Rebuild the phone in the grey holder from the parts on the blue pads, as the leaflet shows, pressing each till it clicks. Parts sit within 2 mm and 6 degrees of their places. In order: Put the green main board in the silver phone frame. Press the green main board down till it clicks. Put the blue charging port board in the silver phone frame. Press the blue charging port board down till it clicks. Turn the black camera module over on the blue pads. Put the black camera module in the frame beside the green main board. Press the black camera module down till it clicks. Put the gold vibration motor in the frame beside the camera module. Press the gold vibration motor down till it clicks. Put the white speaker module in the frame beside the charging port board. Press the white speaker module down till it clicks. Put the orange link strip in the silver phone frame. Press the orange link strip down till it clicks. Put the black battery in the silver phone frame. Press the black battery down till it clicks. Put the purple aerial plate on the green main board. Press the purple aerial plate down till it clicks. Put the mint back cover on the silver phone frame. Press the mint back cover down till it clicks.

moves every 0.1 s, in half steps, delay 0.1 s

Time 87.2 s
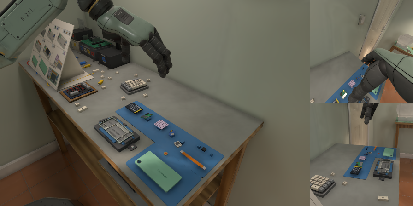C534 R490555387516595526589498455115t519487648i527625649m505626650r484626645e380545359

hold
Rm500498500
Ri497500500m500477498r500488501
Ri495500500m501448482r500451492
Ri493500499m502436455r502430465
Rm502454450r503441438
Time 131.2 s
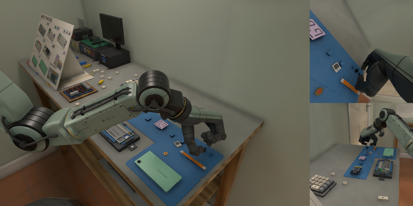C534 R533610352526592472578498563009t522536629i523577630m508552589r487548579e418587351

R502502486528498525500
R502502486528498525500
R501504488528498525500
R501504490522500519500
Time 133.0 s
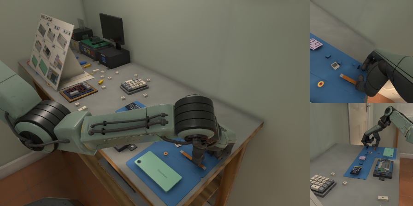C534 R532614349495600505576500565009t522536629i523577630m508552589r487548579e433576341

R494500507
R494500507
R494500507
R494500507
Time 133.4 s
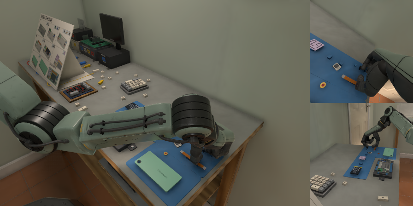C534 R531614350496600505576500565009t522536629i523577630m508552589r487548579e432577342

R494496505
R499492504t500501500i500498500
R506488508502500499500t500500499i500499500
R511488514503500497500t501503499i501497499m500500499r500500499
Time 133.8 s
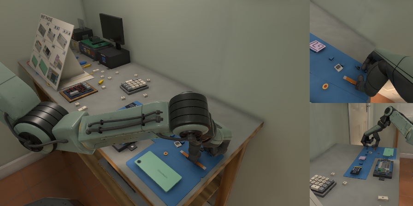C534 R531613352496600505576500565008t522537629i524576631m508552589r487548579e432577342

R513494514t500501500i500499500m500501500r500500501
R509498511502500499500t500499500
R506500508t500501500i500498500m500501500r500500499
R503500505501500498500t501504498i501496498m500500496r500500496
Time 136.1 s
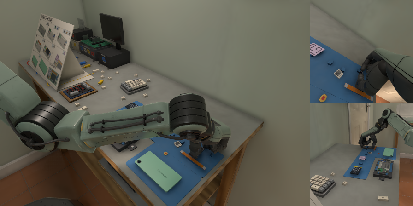C534 R532615357498600508576497565001t522542629i524571631m508552589r487549580e431578344

Rt500504500i501495500
Rt500499499i500499499
Rt501501498i501497498m500500499r500500499
Rt501504497i501495496m500500496r500500496
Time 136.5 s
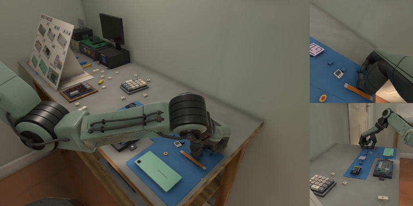C534 R532615357498600507576497565000t522543628i525569631m508552589r487549580e431578344

Rt501506497i501495497
Rm500500496r500500496
R500494500m500500496r500500497
R500490500t501506498m500500496r500500497
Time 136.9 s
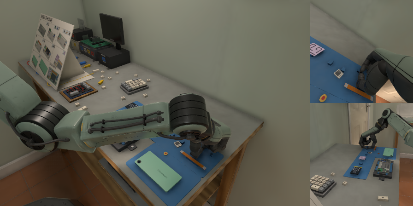C534 R532615357498600508576497565000t522543628i525568630m508553584r487549575e431578344

R500484500m500500496r500500497
R500482500m500500496r500501497
R500484500
R500488500t501506497m500500497r500501497
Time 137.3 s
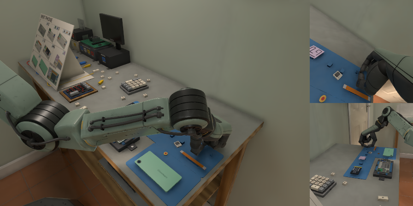C534 R532612356498600507576497565000t522543629i525568630m508553579r487549571e431578344

R500492500
R500494500m500501498r500501497
hold
hold
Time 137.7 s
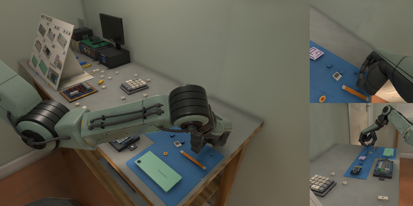C534 R532610356498600507576497565000t522543629i525568630m508554577r487551568e432577344

hold
R486484504500500494500
R468468509500500485500
R452468515499500477500
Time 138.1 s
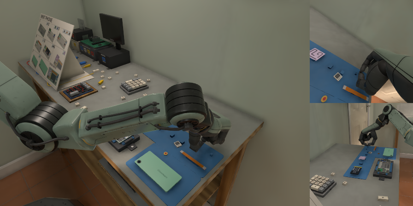C534 R529607357503600507576493565000t522543629i525568630m508554576r487551567e428581344

R442476519498500470500
R431482521499502468500
R422486523499502468500
R411488528498500472500
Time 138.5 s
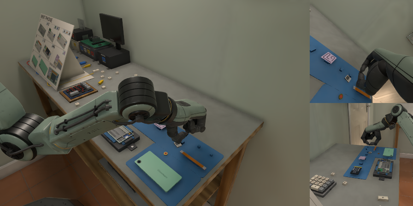C534 R516602362527596506573476564000t522543629i525568630m508554576r487551567e406593348

R403490532499500477500
R396494534499500483500
R389498536
R387500538
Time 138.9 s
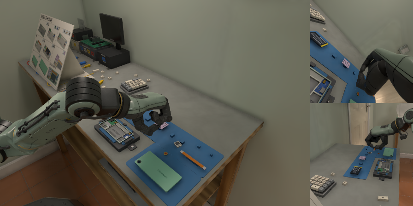C534 R494600369539592504569468564000t522543629i525568630m508554576r487551567e380600354

R387504538503500505500
R392508535502500515500
R401510533503498526500
R417512528502498534500
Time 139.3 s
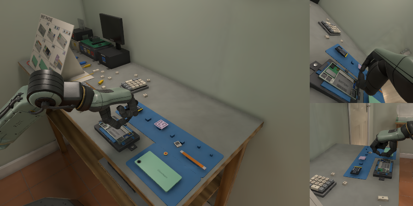C534 R470601376531595505572473564000t522543629i525568630m508554576r487551567e361600356

R433514524504498537500
R444516519504498537500
R451520517504498537500
R463522514502500530500
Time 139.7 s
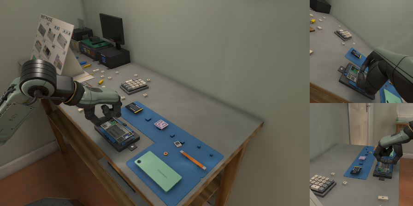C534 R456605381505600508576491564000t522543629i525568630m508554576r487551567e363600355

R476524510501500519500
R488518505
R493512502501498504500
R496506501
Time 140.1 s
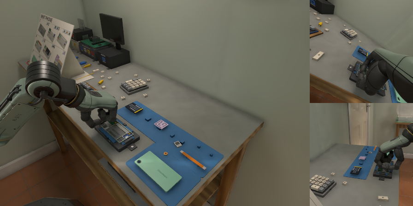C534 R452609382497600508577497564000t522543629i525568630m508554576r487551567e362600355

hold
R500502500
hold
hold
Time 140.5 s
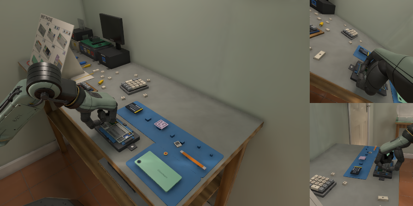C534 R452609382496600508576498565000t522543629i525568630m508554576r487551567e362600355

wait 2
R500502500
R500504500498500501500
R500506500
hold
R500504500
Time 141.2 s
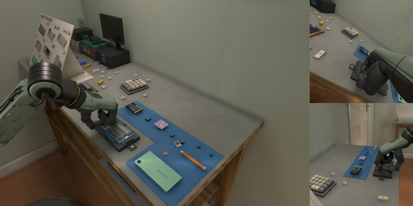C534 R452610382495600507576499565000t522543629i525568630m508554576r487551567e362600355

Rt501505497i501496499m500500499r500501500
Rt500502499i500499499m500500499
Rt500499501i500500499m500500501r500499500
Rt500499500i500501499m500500501r500499500
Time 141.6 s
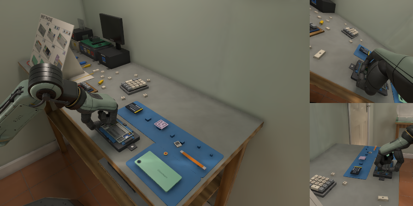C534 R452611382495600507576499565000t522543628i525569631m508554576r487552567e362600355

Rt500498500i500501500
Rt500498500i500502500
Rt500496500i499504500m500499505r500499504
Rt500497500i499504500m500500507r500499506
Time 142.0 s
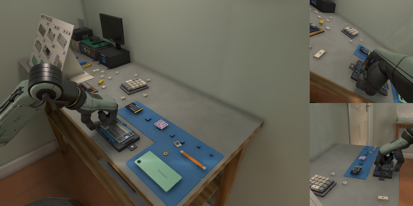C534 R452611382495600507576499565001t522541629i525570630m508554577r487550567e362600355

Rm500500507r500499506
Rm500500507r500499507
Rm500498505r500499506
R500494500m500499504
